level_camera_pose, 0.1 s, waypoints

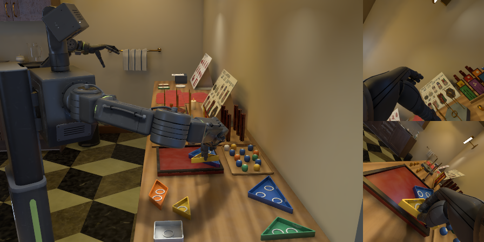R 89 523 1153, -1 98 17, -8 -17 98, 0, tips 12 35 104, 20 43 106, 6 45 105, -9 36 47, -18 35 43. L -362 209 1670, 63 76 14, -75 64 -17, 81, tips 13 10 103, 18 -89 104, 3 -90 105, -11 -90 102, -24 -88 86. Base. Camera 606, 0 31 95, 100 0 0
R522631538499598517492483598000t500500500i500500500m500500500r500500500l500500500 L410552667563576514425564483081t500500500i500500500m500500500r500500500l500500500 B500500500

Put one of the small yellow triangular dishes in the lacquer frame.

R522632543499598517492483598000t505530482i495482491m498486491r500499501l501499501 L410552667562577514425564483081
